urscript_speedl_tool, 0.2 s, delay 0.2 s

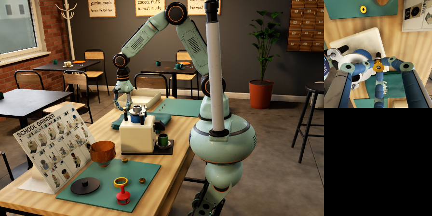R -207 505 1481, 1 100 0, -62 0 78, 21, tips 0 -18 146, 19 6 146, -13 12 145. Base. Camera 738, -1 33 94, 100 3 0

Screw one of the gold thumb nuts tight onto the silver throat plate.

speedl(in_tool([0.000, 0.000, 0.000, 0.01, 0.00, 0.14]), a=5)
rq_move(246)
set_thumb([0.000, 0.000, 0.000])
set_index([-0.002, 0.006, 0.001])
set_middle([-0.003, -0.009, -0.002])
set_base([0.000, 0.000, 0.00])
